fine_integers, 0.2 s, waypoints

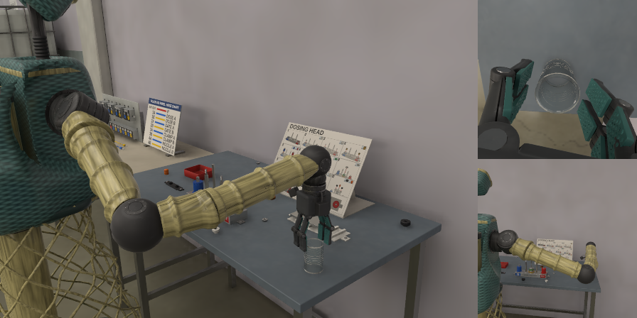R 449 -835 92, -1 1 -100, 96 -27 -1, 68. Base. Camera -377 -1515 668, 61 73 -30, 76 -65 -4
44941,-83472,9152,-25004,-18875,24,6793,0,0,0

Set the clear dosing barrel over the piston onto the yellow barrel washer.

44954,-83566,7721,-24979,-18870,-42,6797,2,5,1
